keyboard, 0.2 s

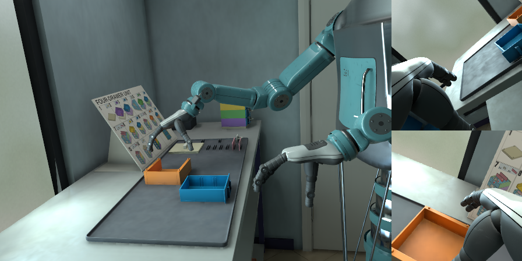R -113 296 994, -11 91 -41, -97 0 26, 96, tips 15 -24 116, 21 118 117, 4 118 118. L 158 302 620, -42 91 1, 91 42 -2, 96, tips 15 12 123, 21 -106 124, 4 -106 125. Base. Camera 1184, -2 23 97, 100 9 0

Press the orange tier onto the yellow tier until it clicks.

B 4 25 0.1
